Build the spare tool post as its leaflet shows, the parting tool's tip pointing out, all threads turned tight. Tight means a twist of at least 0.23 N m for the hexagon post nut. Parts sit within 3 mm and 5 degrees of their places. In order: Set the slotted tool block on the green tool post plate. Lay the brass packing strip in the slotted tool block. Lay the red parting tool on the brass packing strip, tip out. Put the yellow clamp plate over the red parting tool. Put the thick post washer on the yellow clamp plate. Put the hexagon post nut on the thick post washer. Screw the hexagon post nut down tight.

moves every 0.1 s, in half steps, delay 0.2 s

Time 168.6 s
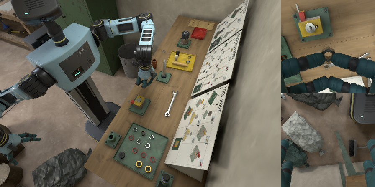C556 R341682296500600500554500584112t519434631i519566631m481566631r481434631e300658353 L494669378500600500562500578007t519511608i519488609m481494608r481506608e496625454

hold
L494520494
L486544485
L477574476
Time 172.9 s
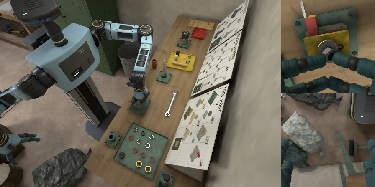C556 R341682296500600500554500584112t519434631i519566631m481566631r481434631e300658353 L484701370499600500561500579007t519512609i519488607m481494608r481506608e495639446

L500492500i500508496
L500492500t500497499i500509494
L501492502i500509493m500507496r500493496
L501494504i500506496
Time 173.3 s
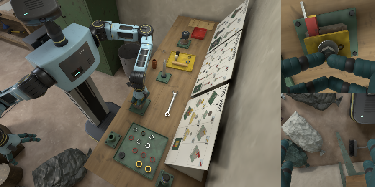C556 R341682296500600500554500584112t519434631i519566631m481566631r481434631e300658353 L484701370500600500561500579000t519506605i519491608m481494608r481506608e495639446

Lt500499501
Lm500508495r500492495
Li500504497
Lm500508495r500492495
Lt500502502i500499500m500502499r500498499
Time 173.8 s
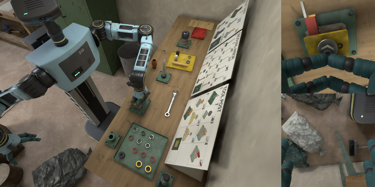C556 R341682296500600500554500584112t519434631i519566631m481566631r481434631e300658353 L484700370500600500561500579000t519506606i519494607m481495608r481505608e495639446

hold
Lt500502502i500499500m500501499r500499499
Lt500504501i500497500m500496499r500504499
Lt500509501i500491501m500489500r500511500
Lt500511501i500489501m500486500r500514500
hold
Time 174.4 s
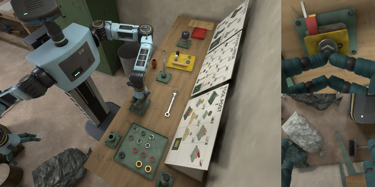C556 R341682296500600500554500584112t519434631i519566631m481566631r481434631e300658353 L484700370500600500561500579006t519511608i519489608m481490609r481510609e495639446

Lm500494500r500506500
Lm500498500r500502500
hold
hold
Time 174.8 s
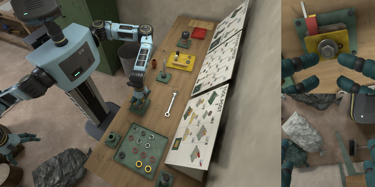C556 R341682296500600500554500584112t519434631i519566631m481566631r481434631e300658353 L484700370500600500561500579022t519519609i519481609m481480609r481520609e495639446

L498504504m500501500r500499500
L498508504
L499512503
L498510501
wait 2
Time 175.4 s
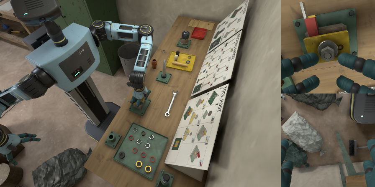C556 R341682297500600500554500584112t519434631i519566631m481566631r481434631e300658353 L484702370500600500561500579022t519519609i519481609m481481609r481519609e495640446

hold
Lt500495500i500505500m500505500r500495500
hold
Lt500495500i500505500m500505500r500495500
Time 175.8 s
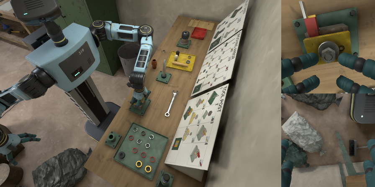C556 R341682297500600500554500584112t519434631i519566631m481566631r481434631e300658353 L484702370500600500561500579018t519517609i519483609m481483609r481517609e495640446

Lt500495500i500505500m500505500r500495500
Lt500497500i500505500m500505500r500495500
Lt500501500i500499500m500505500r500495500
L499500503t500501499i500499500m500505500r500495500
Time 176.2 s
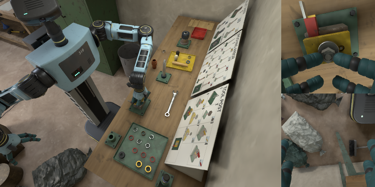C556 R341682297500600500554500584112t519434631i519566631m481566631r481434631e300658353 L484702370500600500561500579010t519513610i519487609m481489609r481511609e495640446

Lm500505500r500495500
Lm500505500r500495500
Lt500497498i500505497m500503497r500497497
hold
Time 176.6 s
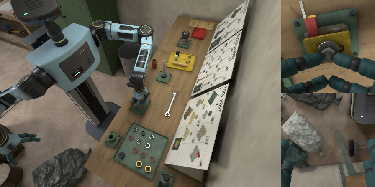C556 R341682296500600500554500584112t519434631i519566631m481566631r481434631e300658353 L484702370500600500561500579011t519514609i519486609m481493609r481507609e495640446

Lt500497499m500503497r500498497
Li500503499
Lt500498500i500503499r500497499
Li500504498m500503498r500497498
Lt500497499i500505498m500504498r500496498
Li500506497m500505497r500495497
L494502499500534500500
L490502495500582500500t500496498i500507496m500506496r500494496
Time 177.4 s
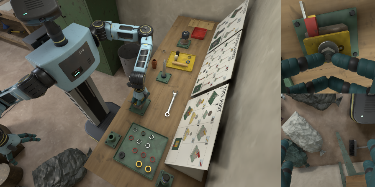C556 R341682296500600500554500584112t519434631i519566631m481566631r481434631e300658353 L484702370500600500561500579007t519512608i519488608m481494608r481506608e495640446

L483502492500624500500
L478502493499644498500t500495497i500509495m500507495r500493495
L475502498499652498500
L475502502499656498500t500494497i500510494m500508494r500492494
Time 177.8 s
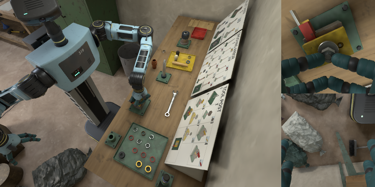C556 R341682296500600500554500584112t519434631i519566631m481566631r481434631e300658353 L483702369499600500589500545007t519512608i519488608m481494608r481506608e495639444

L475502509500658500500
L477502513500656500500t500493495i500511492m500509493r500491493
L480502518500656500500e502490506
L484502523498656501500t500492495i500512491m500510492r500490492e502488511
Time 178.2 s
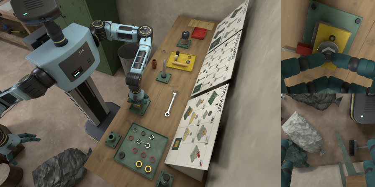C556 R341682296500600500554500584112t519434631i519566631m481566631r481434631e300658353 L479702369500600500592500461007t519512608i519489608m481495608r481506608e495639443

L488502525498656501500
L493502526501656502500t500491494i500513490m500511491r500489491
L499502527501656502500
L504502528501656502500t500491493i500514489m500512490r500488490
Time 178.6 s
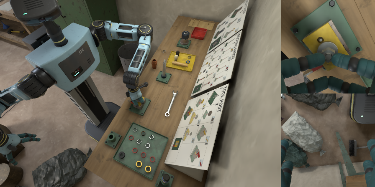C556 R341682297500600500554500584112t519434631i519566631m481566631r481434631e300658353 L476702372500600500530500404007t519512608i519489608m481495608r481505608e495637445

L510502527500656500500
L514502525500656500500t500490493i500515488m500513489r500487489
L518502520500656500500t500490492i500516487m500513488r500487488
L520502516501656502500e502490518
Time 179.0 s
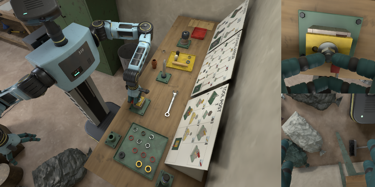C556 R341682297500600500554500584112t519434631i519566631m481566631r481434631e300658353 L477702376500600500437500423007t519511608i519489608m481495608r481505608e496636449

L524502511501654502500t500489492i500517486m500514487r500486487e501486509
L525502505500654500500
L524502501500656500500t500488491i500518485m500515486r500485486
L523502495500656500500
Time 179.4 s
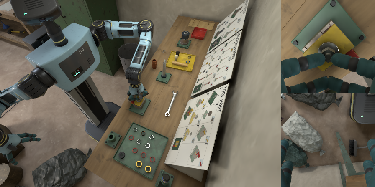C556 R341682297500600500554500584112t519434631i519566631m481566631r481434631e300658353 L480702378500600500400500498007t519511608i519489608m481495607r481505607e496634451

L521502489500656500500t500488490i500519483m500516485r500484485
L517502486500654500500t500489491i500518485m500515486r500485486
L511502488502620499500t500494496i500509494m500507494r500493494
L506502494501572497500t500501500i500499500m500499500r500501500
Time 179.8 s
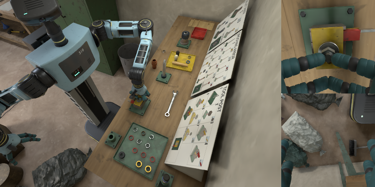C556 R341682297500600500554500584112t519434631i519566631m481566631r481434631e300658353 L484702376500600500427500568007t519511608i519489608m481495607r481505607e496634451

L499502503501498497500t500503500i500497500m500497500r500503500
L493502512499430498500t500505500i500495500m500496500r500504500
L487502516500382500500t500509501i500490501m500489500r500511500e502496513
L482500516500358500500i500490501m500489501
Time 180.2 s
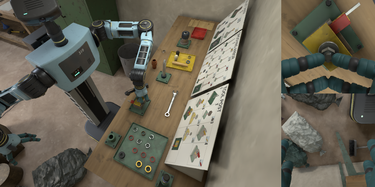C556 R341682296500600500554500584112t519434631i519566631m481566631r481434631e300658353 L484703375500600500447500585011t519514608i519487608m481492608r481508608e496634450

L478498514500348500500t500503501i500496501r500508501
L476498511500344500500i500500501r500504501
L474500505500344500500t500499500i500502500
L476500499500344500500m500499500
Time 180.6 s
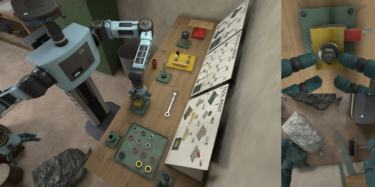C556 R341682297500600500554500584112t519434631i519566631m481566631r481434631e300658353 L481703377500600500402500519025t519520609i519479609m481482609r481518609e496634451

L477500494500346500500r500501500
L479500490500346500500
L481500486499346498500e499504484
L485498481499344498500e499500479
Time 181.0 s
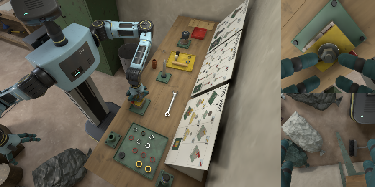C556 R341682297500600500554500584112t519434631i519566631m481566631r481434631e300658353 L478703377500600501416500446023t519519609i519480609m481481609r481519609e496636450

L490498480500344500500
L495498477500344500500
L500500478500344500500
L506500480500346500500
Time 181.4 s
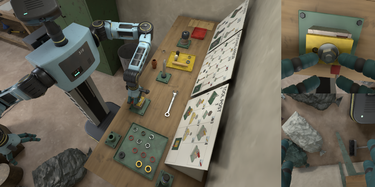C556 R341682296500600500554500584112t519434631i519566631m481566631r481434631e300658353 L476703374500600500487500401023t519519609i519481609m481481609r481519609e495637446

L512500482499346498500
L516498485499346498500
L520500490499344498500
L522500493500344500500e499500496
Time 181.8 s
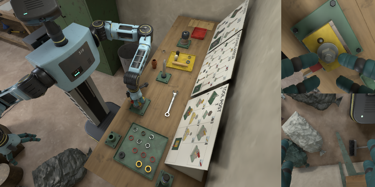C556 R341682296500600500554500584112t519434631i519566631m481566631r481434631e300658353 L477703370500600500568500426023t519519609i519481609m481481609r481519609e495638443

L523500499500344500500e500500500
L524498504500346500500t500498500i500502500m500502500r500498500
L523498509499346498500t500495500i500505500m500505500r500495500
L520498513499346498500
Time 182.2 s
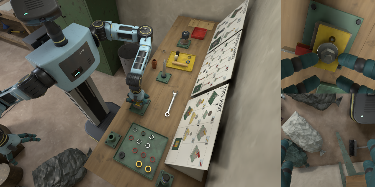C556 R341682296500600500554500584112t519434631i519566631m481566631r481434631e300658353 L481703368500600500599500516022t519519609i519481609m481481609r481519609e495639443

L516500513500380500500t500495500i500505500m500505500r500495500
L509500511500426500500t500495500i500505500m500505500r500495500
Lt500495500i500503500m500505500r500495500
Lt500501500i500499500m500505500r500495500
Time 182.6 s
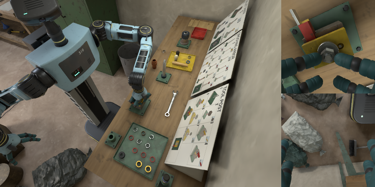C556 R341682297500600500554500584112t519434631i519566631m481566631r481434631e300658353 L484703370500600500565500576011t519513609i519486609m481487609r481513609e495640445

Lm500505500r500495500
Lm500505500r500495500
L497500499500514500500t500499500i500501500
L491500497498556501500t500497498i500505497m500503497r500497497
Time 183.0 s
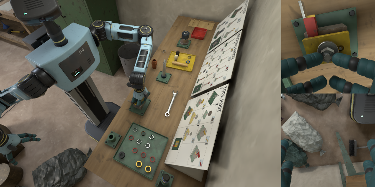C556 R341682297500600500554500584112t519434631i519566631m481566631r481434631e300658353 L484703370500600500561500579012t519513609i519485609m481492609r481508609e495640445

L486500493498598501500t500496498
L480500491498626501500i500505498
L478502493500640500500
L477502498499644498500t500497499m500503498r500497498
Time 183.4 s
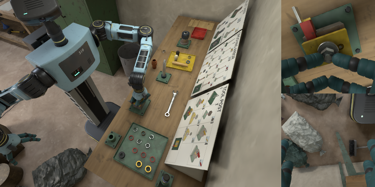C556 R341682297500600500554500584112t519434631i519566631m481566631r481434631e300658353 L483703369499600500588501547009t519512608i519487608m481494608r481506608e495640444

L475502502499646498500i500505498m500504498r500496498e500488493
L477502508500646500500t500496498m500504497r500496497
L477502513500646500500
L479502516500644500500t500495497i500506496m500505496r500495496
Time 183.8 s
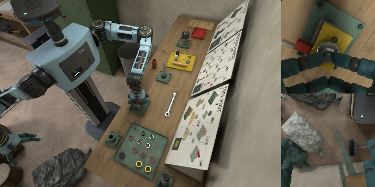C556 R341682297500600500554500584112t519434631i519566631m481566631r481434631e300658353 L479703368500600500595500469009t519512608i519488608m481494608r481506608e495638443

L483502518498644501500
L486502523500646500500t500494497i500508496m500506496r500494496
L492502524500646500500
L496502527500646500500t500494496i500509495m500507495r500493495
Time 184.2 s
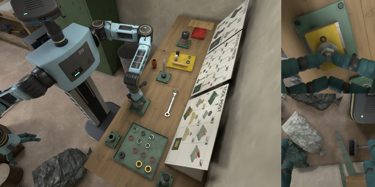C556 R341682297500600500554500584112t519434631i519566631m481566631r481434631e300658353 L476703371500600500543500410008t519512608i519487608m481494607r481506607e495638444

L500502526501646502500
L505502526501646502500t500493495i500510493m500508494r500492494
L510502522501644502500e502488518
L513502520500644500500t500492494i500512492m500509493r500491493
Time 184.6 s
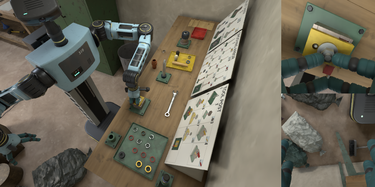C556 R341682297500600500554500584112t519434631i519566631m481566631r481434631e300658353 L476703374500600500473500404008t519512608i519487608m481495607r481506607e496637448

L516502518500646500500
L520502513500646500500t500491494i500513491m500510492r500490492
L523502509500646500500
L522502505500646500500t500491493i500514490m500511491r500489491
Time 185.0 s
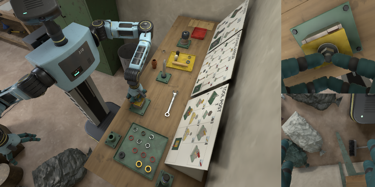C556 R341682297500600500554500584112t519434631i519566631m481566631r481434631e300658353 L478703377500600500411500453008t519512608i519487608m481495607r481505607e496635451

L523502499500646500500
L523502495502646499500t500490492i500515489m500512490r500488490
L520502490502646499500
L517502486502646499500t500489492i500516488m500513489r500487489
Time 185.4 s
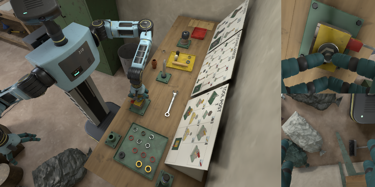C556 R341682297500600500554500584112t519434631i519566631m481566631r481434631e300658353 L482703377500600500409500542008t519512608i519487608m481495607r481505607e496635451

L512502485500632500500t500493495i500511493m500509493r500491493
L508502490500590500500t500498499i500503499m500502499r500498499
L502502496502534499500t500502500i500498500m500498500r500502500e500494493
L497502507502464499500t500504500i500496500m500496500r500504500
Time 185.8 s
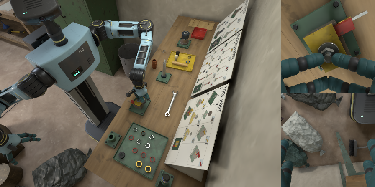C556 R341682297500600500554500584112t519434631i519566631m481566631r481434631e300658353 L485703375500600500460500592008t519512608i519487608m481495607r481505607e496635450

L493502514500410500500t500507500i500492500m500492499r500508499
L488502518499376498500t500509501i500490501m500489501r500511501
L482500516499362498500t500504501i500496501
L478498514500356500500m500494501e501498509
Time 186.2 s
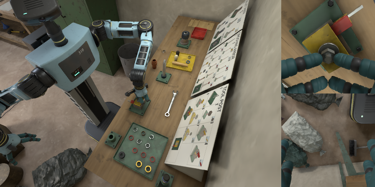C556 R341682296500600500554500584112t519434631i519566631m481566631r481434631e300658353 L484703376500600500439500580018t519517608i519483608m481489607r481511607e496635450

L478498510500354500500t500499500i500502500r500503501
L477498505500354500500
L477500501500356500500i500501500
L478500495500356500500
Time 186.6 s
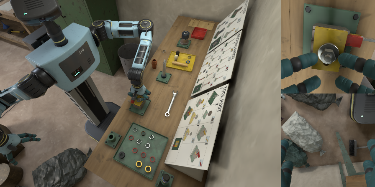C556 R341682297500600500554500584112t519434631i519566631m481566631r481434631e300658353 L481703377500600500401500512023t519520609i519480609m481482609r481518609e496635451

L478500493500356500500
L481500489500354500500
L485500484500354500500
L488498482500354500500e497504478
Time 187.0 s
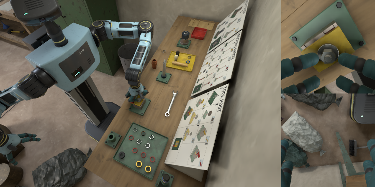C556 R341682297500600500554500584112t519434631i519566631m481566631r481434631e300658353 L477703376500600501423500436023t519519609i519481609m481481609r481519609e496636449

L492498481500356500500e497502478
L497500481499356498500e498502482
L502500482499356498500e497506481
L507500481500354500500e497508485
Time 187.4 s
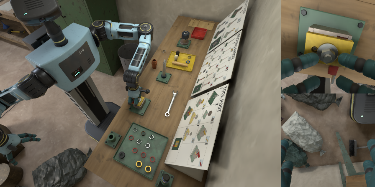C556 R341682296500600500554500584112t519434631i519566631m481566631r481434631e300658353 L476703373500600500504501400022t519519609i519481609m481481609r481519609e495637446

L512498482500354500500e497506485
L515498486500354500500
L520498490499356498500
L520500494499356498500
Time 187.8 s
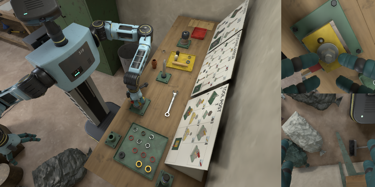C556 R341682296500600500554500584112t519434631i519566631m481566631r481434631e300658353 L477703370499600500569501428022t519519609i519481609m481481609r481519609e495638443

L521500499500356500500
L521500503500356500500
L522498507500356500500t500495500i500505500m500505500r500495500
L522498512500356500500
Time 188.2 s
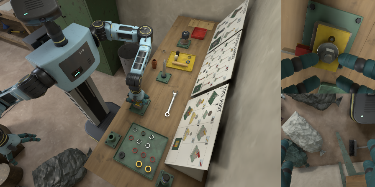C556 R341682296500600500554500584112t519434631i519566631m481566631r481434631e300658353 L481703368500600500599500510022t519519609i519481609m481481609r481519609e495640443

L517500515500368500500t500495500i500505500r500495500e502502513
L510500512500408500500t500495500i500505500m500505500r500495500
Lt500501500i500499500m500505500r500495500
Lt500501500i500499500r500495500
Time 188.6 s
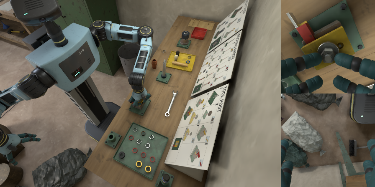C556 R341682296500600500554500584112t519434631i519566631m481566631r481434631e300658353 L484703370500600500571500570013t519514609i519485609m481486609r481514609e495640445

Lm500505500r500495500
Lm500505500r500495500
Lr500495500
L494498499499534498500t500499499i500502499m500501499r500499499
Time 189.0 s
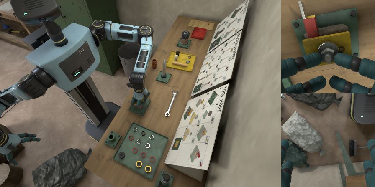C556 R341682296500600500554500584112t519434631i519566631m481566631r481434631e300658353 L484703370500600500561500579014t519515609i519485609m481492609r481507609e495640445

L488500493499578498500t500497499i500505498m500502498r500497497
L485500491499618498500m500503497
L480500491500638500500t500497499
L478500495500646500500
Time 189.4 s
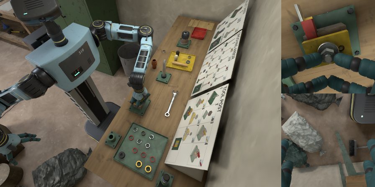C556 R341682297500600500554500584112t519434631i519566631m481566631r481434631e300658353 L483703369500600500584500555010t519514608i519487608m481493608r481506608e495640444

L477502501500650500500i500503499m500503498r500497498
L476502506500650500500t500497499i500504498m500504498r500496497
L478502510500650500500r500495497
L479502516500650500500t500497498i500505497m500505497e503486508
